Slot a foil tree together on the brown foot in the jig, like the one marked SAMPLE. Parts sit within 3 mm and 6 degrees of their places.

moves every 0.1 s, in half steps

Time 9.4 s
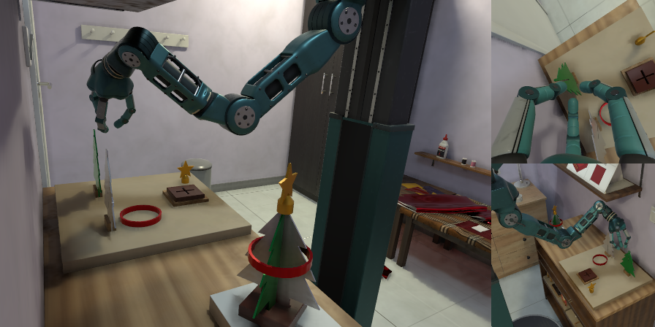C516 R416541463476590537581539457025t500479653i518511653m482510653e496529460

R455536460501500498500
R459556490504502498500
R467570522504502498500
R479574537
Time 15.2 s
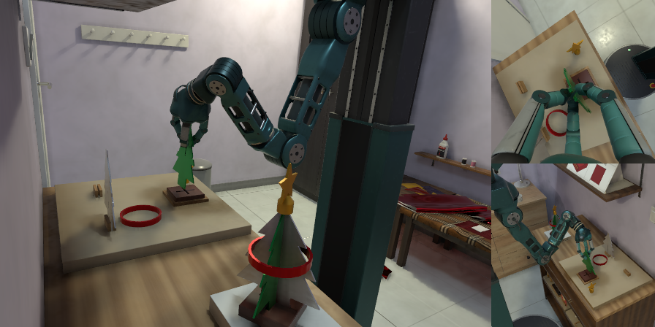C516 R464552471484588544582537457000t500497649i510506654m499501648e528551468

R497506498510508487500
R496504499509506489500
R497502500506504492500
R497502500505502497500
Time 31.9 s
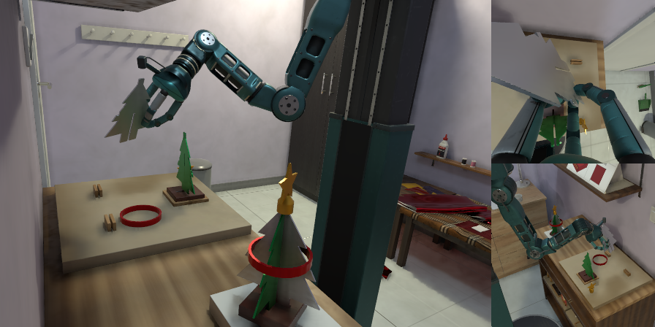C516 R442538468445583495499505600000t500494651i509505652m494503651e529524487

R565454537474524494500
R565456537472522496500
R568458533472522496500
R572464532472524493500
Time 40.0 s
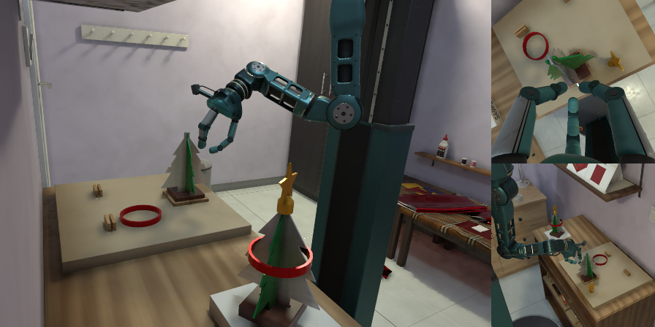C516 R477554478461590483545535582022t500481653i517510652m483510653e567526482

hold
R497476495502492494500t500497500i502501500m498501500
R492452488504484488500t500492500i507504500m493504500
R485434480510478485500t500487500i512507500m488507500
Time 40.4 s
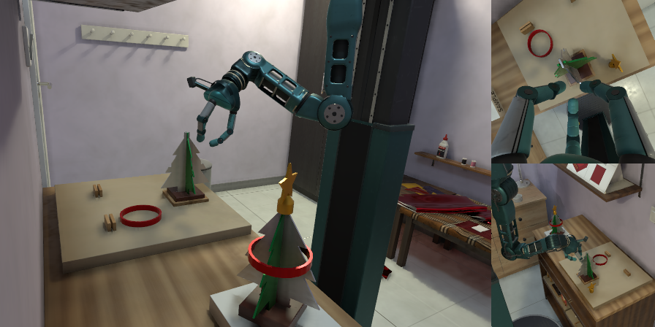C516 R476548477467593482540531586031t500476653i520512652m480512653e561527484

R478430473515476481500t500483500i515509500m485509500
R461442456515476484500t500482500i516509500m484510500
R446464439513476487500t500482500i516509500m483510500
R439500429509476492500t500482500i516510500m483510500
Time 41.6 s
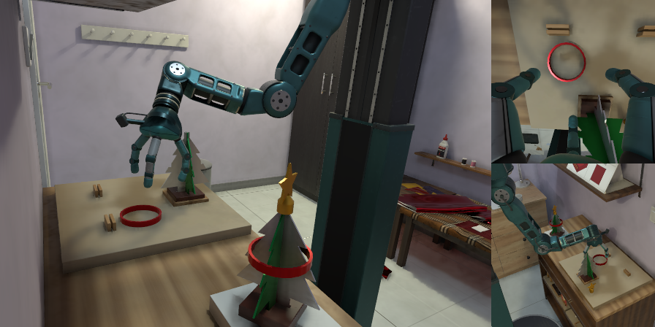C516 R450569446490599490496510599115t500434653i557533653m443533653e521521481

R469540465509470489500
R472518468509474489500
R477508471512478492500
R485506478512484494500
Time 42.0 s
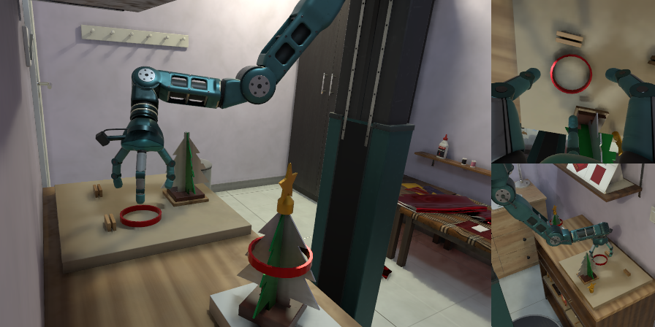C516 R444573439499600497478503597115t500434653i557533653m443533653e506512475

R492510484510490497500
R498508493506496499500
hold
hold
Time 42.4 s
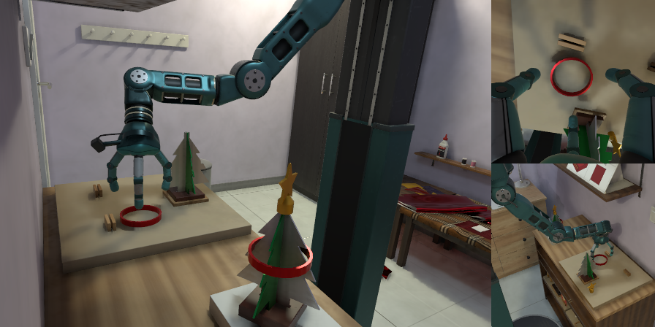C516 R444574438500600501475499597115t500434653i557533653m443533653e503509473

hold
R501518498
R502538497498500499500
R502550497
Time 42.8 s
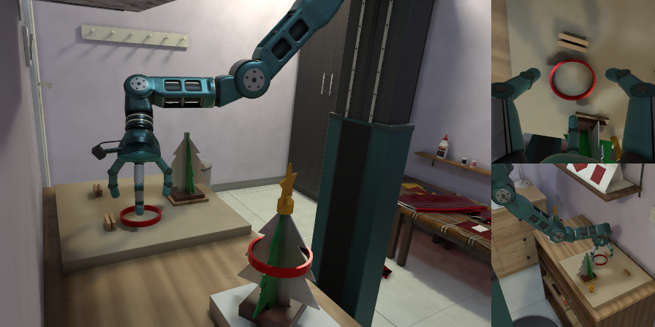C516 R444579438500600500475500597115t500434653i557533653m443533653e502509472

R500550497
R498542499
R500530500
hold
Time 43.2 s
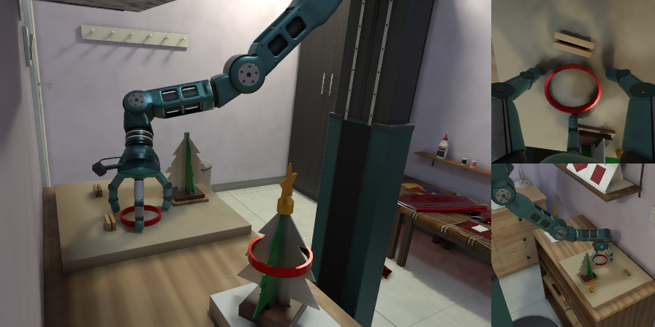C516 R444587438501600500475500597115t500434653i557533653m443533653e499506471

R500504500
hold
hold
Rt500504500i498499500m501499500
Rt500510500i493496500m506496500
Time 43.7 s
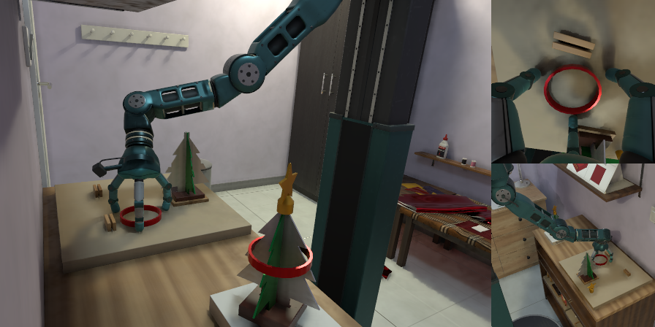C516 R444587438500600500475500597113t500436653i556532653m443533653e499506471

Rt500513500i490494500m509495500
Rt500509500i490494500m509495500
Rt500505500i491495500m510494500
Rt500502500i496498500m504498500
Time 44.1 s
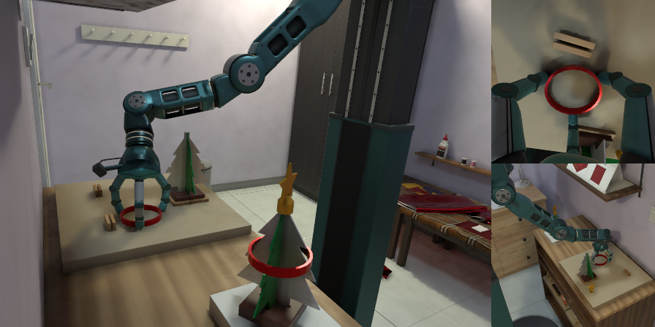C516 R444587438500600500475500597091t500447653i546526653m453527653e499506471

Rt500499500i501500500m499500500
Ri492495499m507496499
Rt500506499i483490497m517490497
Rt500513498i476486495m524486495
R500496500i478487495m522487496
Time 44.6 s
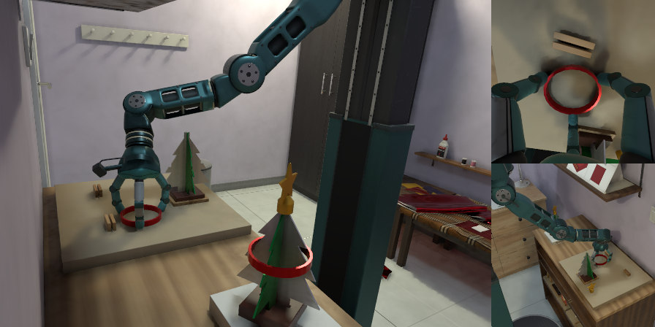C516 R444587438500600500475500597088t500447652i544525652m454526652e499506471

R500478500i479488496
R502458501500502500500t500511499
R507442508500510500500
R513434516500522500500
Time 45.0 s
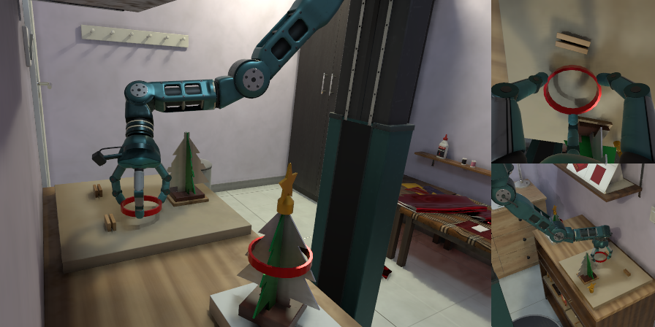C516 R444579438500600500478500598087t500447652i543525652m455526652e503509473

R519432521502530501500
R526432526503536502500
R527428527503538502500
R527422527503540502500
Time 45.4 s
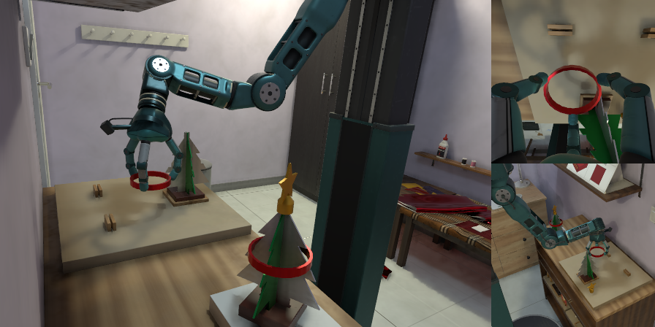C516 R449565443498600501502499600087t500447652i543525652m455526652e514517476

R527414527503540502500
R528410530502538504500
R530410534502538504500
R533418542500538503500
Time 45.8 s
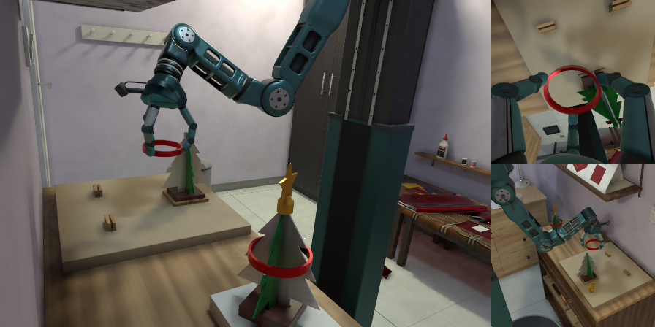C516 R455546449495600503530499595087t500447652i543525652m455526652e519520478

R532436553498538499500
R530458565497538495500
R527482572497538495500
R521504573497538495500
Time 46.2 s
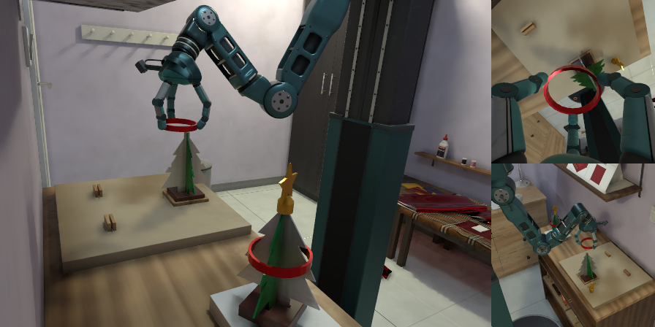C516 R462536462497600501555501584087t500447652i543525652m455526652e523522483

R517520562497536495500
R514532547498530496500
R507552526500518500500
R503570510
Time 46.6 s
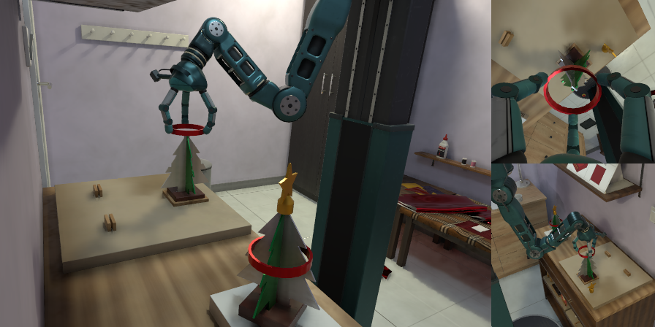C516 R465543472500600499571501570087t500447652i543525652m455526652e531524486

R500564500
R498546499500500500500
R500524500
R500508500
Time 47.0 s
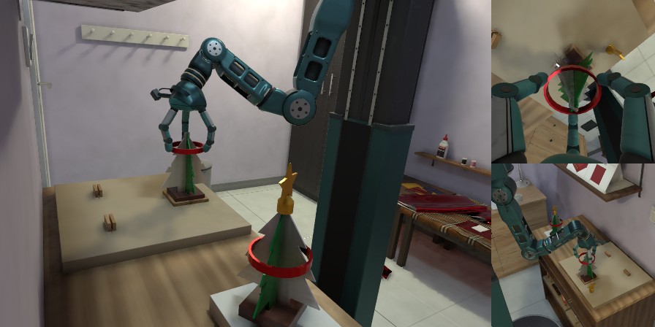C516 R465554472500600499572501570087t500447652i543525652m455526652e536526486

hold
hold
R499508502
R496518505501500498500
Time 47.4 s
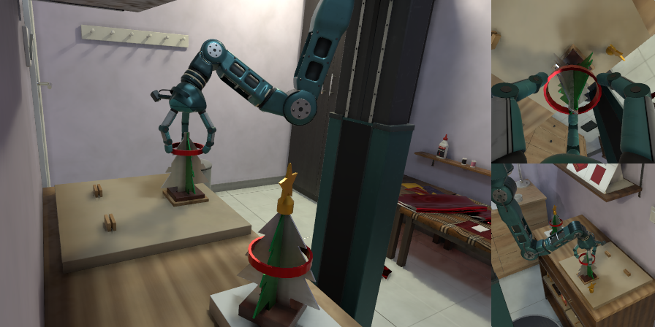C516 R464555473500600499572501570087t500447652i543525652m455526652e537526486

R498528503
R499532502
R500530500
R500524500
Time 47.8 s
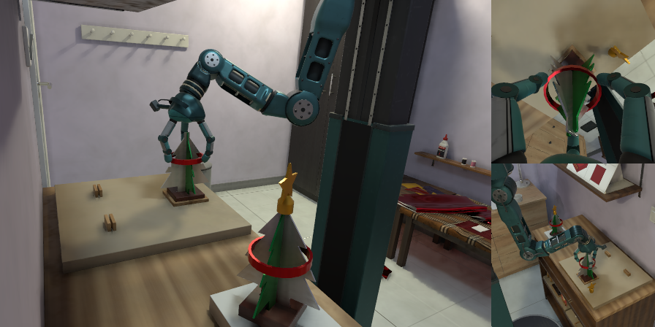C516 R464561473501600500572500570087t500447652i543525652m455526652e538526486

R500520500
R500518500
hold
R500504500
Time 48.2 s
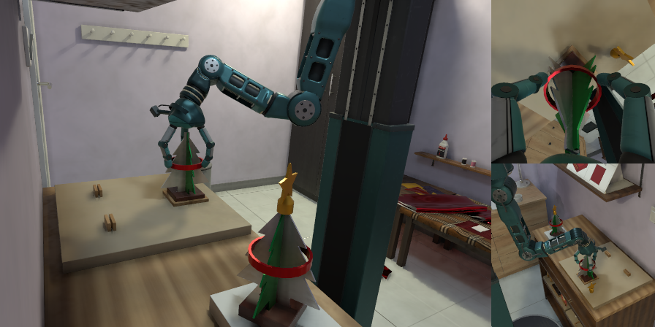C516 R464564473500600500572500570087t500447652i543525652m455526652e539526486

R500500500
hold
Rt500508499i484491497m516490498
Rt500503500i495497500m505497500
Rt500499500i501500500m499500500
Rt500499500i501501500
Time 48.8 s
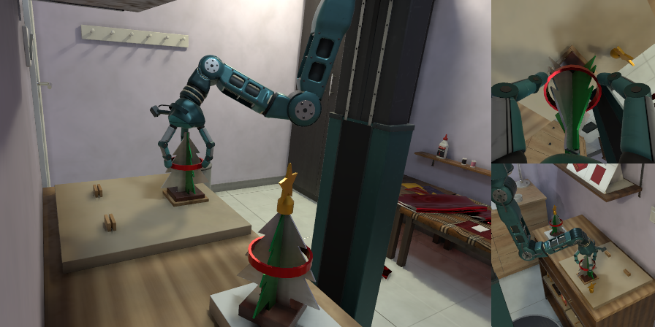C516 R464564473500600500572500570090t500446652i545526652m453527652e539526486

Rt500498500i501501500m499501500
Rt500498500i501501500m499501500
Rt500494500i506503500m496503500
Rt500493500i508505500m493504500
Rt500495500i507504500m495503500
Ri503502500m498501500
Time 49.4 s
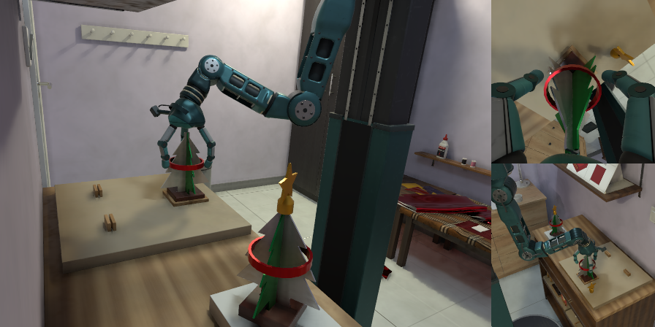C516 R464564473500600500572500570105t500439652i552530653m447531652e539526486

hold
hold
R500496500
R500474500
R500446500
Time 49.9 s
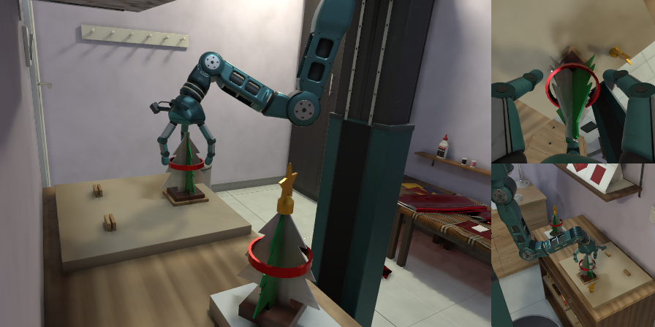C516 R464560473500600500572500570106t500439652i553531652m447531652e539526486

R500420500
R499404502
R499406502
R500422500
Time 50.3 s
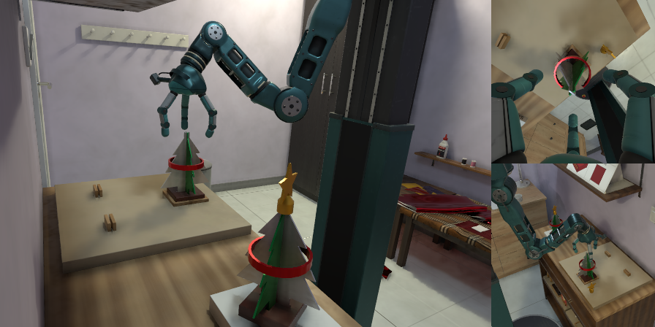C516 R464542473500600500572500570106t500439652i553531652m447531652e531524486

R500454500
hold
R500498500
hold
R499502502500502500500t500505500i498499500m503498500
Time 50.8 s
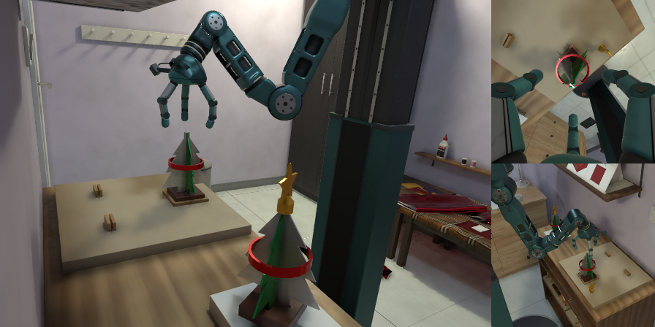C516 R464538473500600500572500570106t500439652i553531652m447531652e526523486

R498514516499510502500t500510500i493496500m508496500
R495528535499520502500t500513500i490494500m511494500
R495540555500530503500t500509500i490494500m511494500
R493546566500536503500i490494500m511494500
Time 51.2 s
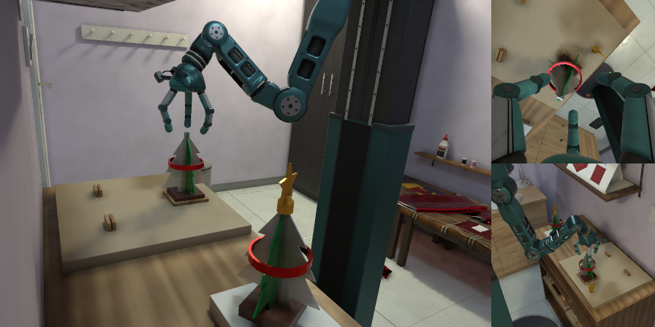C516 R463544482499600499582501557082t500451652i543525652m458524652e531524488

R491552569500540503500t500505500i490494500m510494500
R489556568500540503500t500510500i490494500m510494500
R492558565502540501500t500512500i490494500m510494500
R493556561503540500500t500512500i490494500m509495500
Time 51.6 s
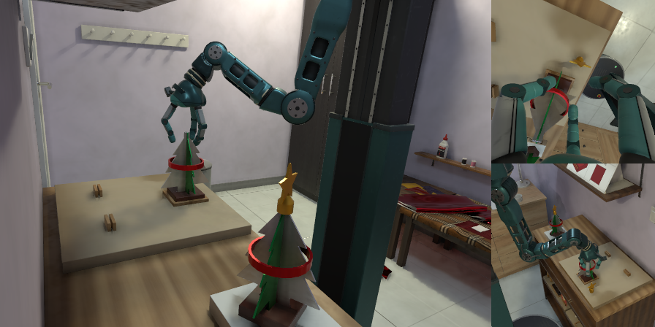C516 R461556496498600500595502530057t500462653i532518653m470518652e537526490

R494554546501536498500t500507500i495497500m504498500
R496548530500530497500t500505500i496498500m503498500
R496540515500524497500i497498499m503498499
R496530502501516498500t500507498i490494497m510494497
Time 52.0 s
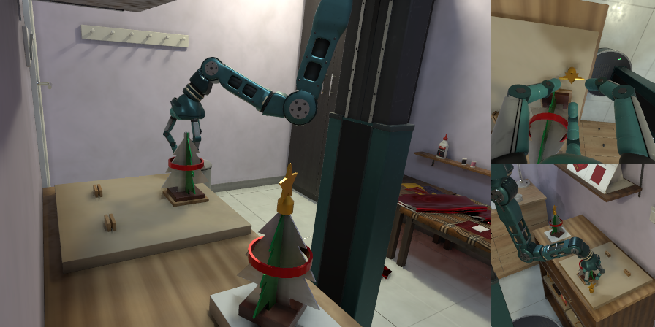C516 R460565502501600499600499510044t500468652i526515652m474515652e539526490

R495518496500508500500t500502499i497498499m502499499
Rt500500501i502501501m498501501
R500500500t500498501
hold
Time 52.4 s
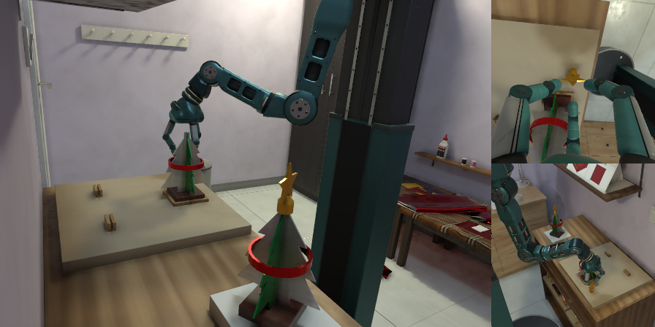C516 R460567501501600499600500508043t500470652i525515652m475515652e539526490

R500502500
R500518500502500501500
R498538499
R498552499502502501500
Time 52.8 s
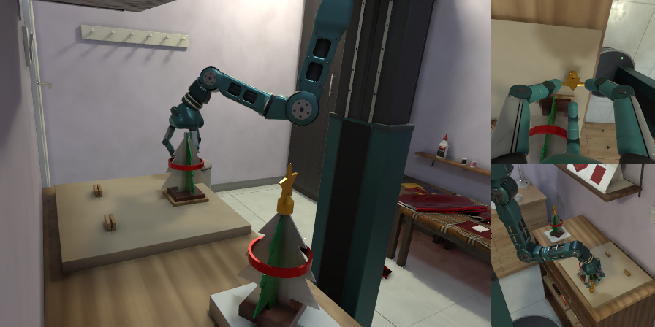C516 R459572501500600500600500508044t500470652i526515653m474515652e540526489

R497560500
R500560500
R500556500
R500542500
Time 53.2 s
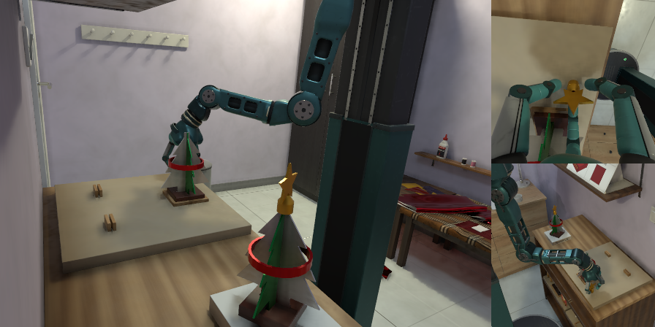C516 R459585501500600500600500507044t500470652i526515653m474515652e542526489

R500530500
R500516500
hold
hold
Rt500502500i497499500m502499500
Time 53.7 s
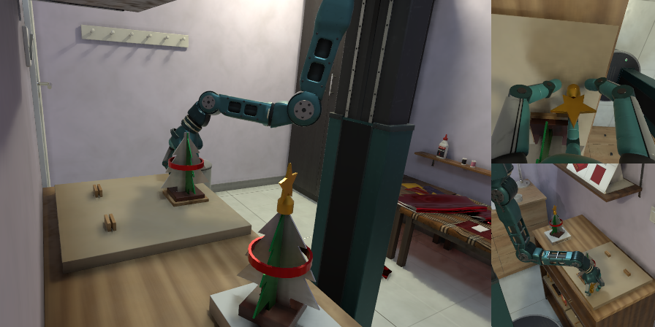C516 R459587501500600500600500507044t500470652i526515653m474515652e542526489

Rt500508500i493496500m507496500
Rt500512500i489494500m510494500
Rt500512500i489494500m510494500
Rt500502499i496498498m504498498
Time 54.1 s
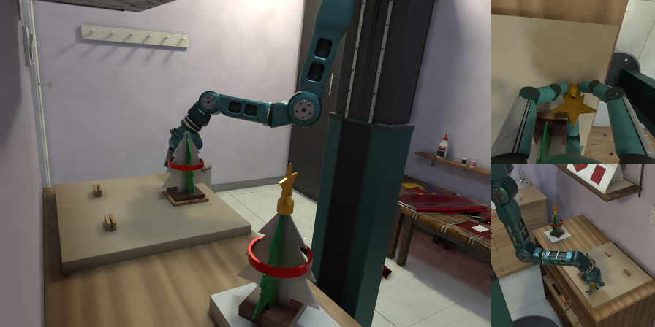C516 R459587501500600500600500507021t500482653i517510653m483510653e542526489

Rt500507497i490494495m510494495
Rt500513494i483490491m517490491
Rt500516493i480489489m520489489
R500496500
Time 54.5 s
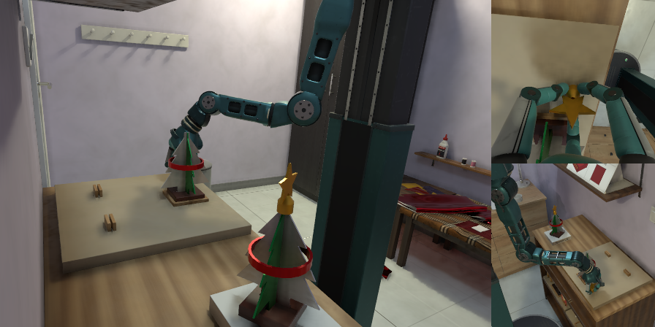C516 R459587501500600500600500507017t500483651i514508651m485509651e542526489

R500484500
R502470501500498500500
R505458507500494500500
R508454512500488497500
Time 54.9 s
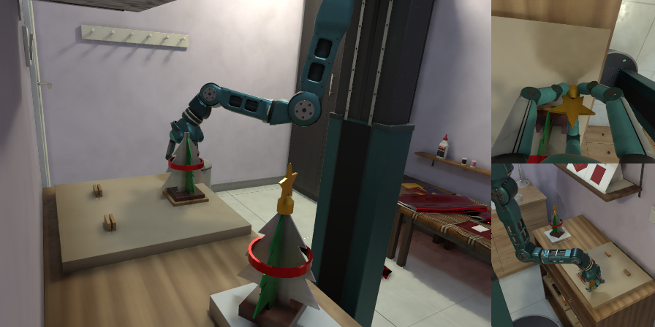C516 R460580502499600500600501510017t500483651i514508651m485508651e542527489

R513466506499480494500
R517482495499476494500
R516492490501478496500
R513496490501482496500
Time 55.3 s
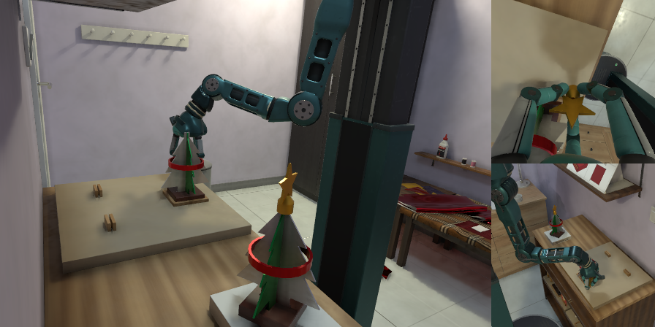C516 R463577501503600501597497525017t500483651i514508651m485508651e542527490

hold
R501498498498496499500
hold
hold
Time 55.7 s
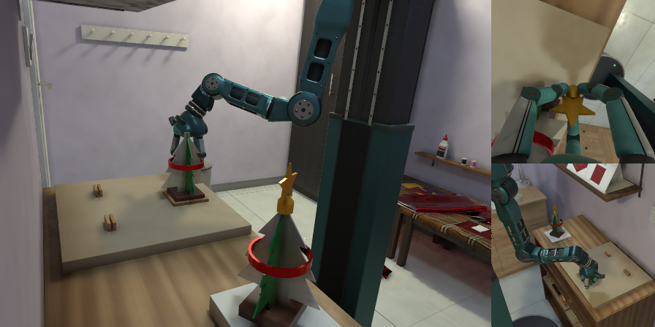C516 R464576501504600500596496529017t500483651i514508651m485508651e542527490

B499500500
B492500500
B478500500
B462500500
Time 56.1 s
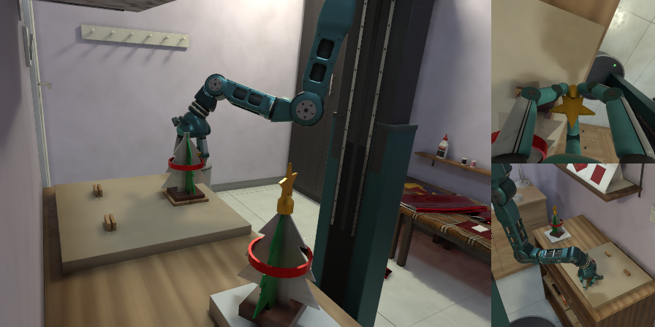C516 R468577503504600501596496528017t500483651i514508651m485508651e545526492

R509496505 B450500500
B443500500
B442500501
B446500501
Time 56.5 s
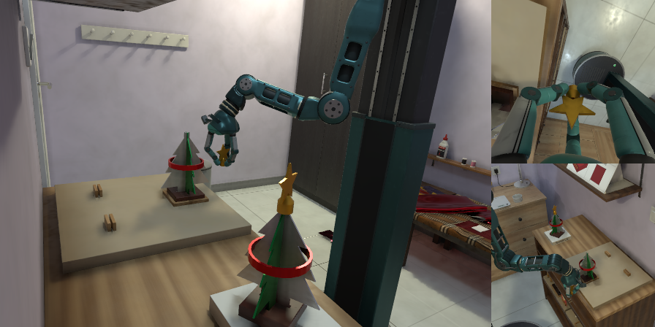C516 R489576517503600500596497529017t500483651i514508651m485508651e564527504

B455500500
B469500500
R495502496501500498500 B485500500
hold
